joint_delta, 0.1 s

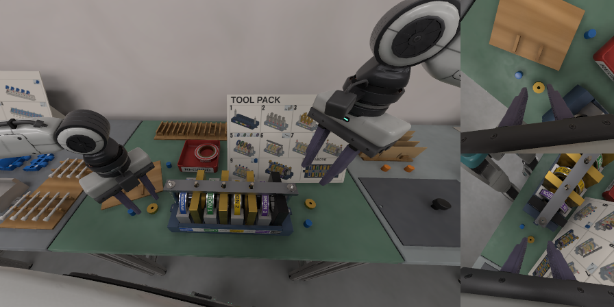R joints 100 40 -80 110 103 -102 -53, 405 -149 190, 0 0 -100, 82 58 1, 46. L joints 112 75 -118 135 89 -81 118, 316 295 55, 0 0 -100, 87 -49 0, 45. Torso joints 358. Base. Head 10 46. Camera 149 14 479, 69 12 -72, 17 -99 0

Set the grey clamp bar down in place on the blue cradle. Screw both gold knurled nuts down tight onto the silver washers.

R478563489511471507361500 L498492502501502502508500 B500500500 E500500
